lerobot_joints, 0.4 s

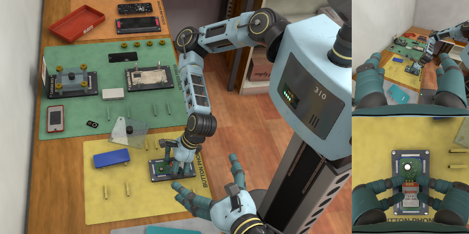R joints 36 49 -76 122 -156 84 1, 394 -174 19, 36 -11 -93, -31 -95 0, 17, tips 19 -16 108, 19 17 107, -19 20 107, -19 -19 107. L joints 44 38 -17 101 -64 83 -128, 467 100 406, -4 -96 -28, -99 1 13, 112, tips 19 66 131, 19 -66 131, -19 -66 131, -19 66 131. Torso joints 786. Base. Camera 745 418 1087, -33 -55 -76, -88 46 5
{"right_j1.pos": 36.3, "right_j2.pos": 49.2, "right_j3.pos": -75.9, "right_j4.pos": 121.9, "right_j5.pos": -155.7, "right_j6.pos": 83.8, "right_j7.pos": 0.7, "right_grip.pos": 15, "right_thumb_x.pos": 18.6, "right_thumb_y.pos": -16.4, "right_thumb_z.pos": 107.7, "right_index_x.pos": 18.6, "right_index_y.pos": 16.8, "right_index_z.pos": 107.3, "right_middle_x.pos": -18.6, "right_middle_y.pos": 19.9, "right_middle_z.pos": 106.5, "right_ring_x.pos": -18.6, "right_ring_y.pos": -18.9, "right_ring_z.pos": 106.7, "left_j1.pos": 43.7, "left_j2.pos": 37.7, "left_j3.pos": -16.8, "left_j4.pos": 100.6, "left_j5.pos": -64.0, "left_j6.pos": 83.2, "left_j7.pos": -128.1, "left_grip.pos": 100, "left_thumb_x.pos": 18.6, "left_thumb_y.pos": 66.1, "left_thumb_z.pos": 131.0, "left_index_x.pos": 18.6, "left_index_y.pos": -66.1, "left_index_z.pos": 131.0, "left_middle_x.pos": -18.6, "left_middle_y.pos": -66.1, "left_middle_z.pos": 131.0, "left_ring_x.pos": -18.6, "left_ring_y.pos": 66.2, "left_ring_z.pos": 131.0, "t1.pos": 785.5, "forward.pos": 0.0, "left.pos": 0.0, "turn_left.pos": 0.0}

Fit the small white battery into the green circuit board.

{"right_j1.pos": 36.3, "right_j2.pos": 49.5, "right_j3.pos": -76.0, "right_j4.pos": 123.1, "right_j5.pos": -156.5, "right_j6.pos": 84.7, "right_j7.pos": 1.2, "right_grip.pos": 15, "right_thumb_x.pos": 18.6, "right_thumb_y.pos": -15.8, "right_thumb_z.pos": 108.0, "right_index_x.pos": 18.6, "right_index_y.pos": 16.2, "right_index_z.pos": 107.4, "right_middle_x.pos": -18.6, "right_middle_y.pos": 15.6, "right_middle_z.pos": 107.3, "right_ring_x.pos": -18.6, "right_ring_y.pos": -15.6, "right_ring_z.pos": 107.3, "left_j1.pos": 43.8, "left_j2.pos": 37.8, "left_j3.pos": -16.7, "left_j4.pos": 100.9, "left_j5.pos": -63.9, "left_j6.pos": 83.1, "left_j7.pos": -127.9, "left_grip.pos": 100, "left_thumb_x.pos": 18.6, "left_thumb_y.pos": 66.1, "left_thumb_z.pos": 131.0, "left_index_x.pos": 18.6, "left_index_y.pos": -66.2, "left_index_z.pos": 131.0, "left_middle_x.pos": -18.6, "left_middle_y.pos": -66.2, "left_middle_z.pos": 131.0, "left_ring_x.pos": -18.6, "left_ring_y.pos": 66.2, "left_ring_z.pos": 131.0, "t1.pos": 785.1, "forward.pos": 0.0, "left.pos": 0.2, "turn_left.pos": 0.0}
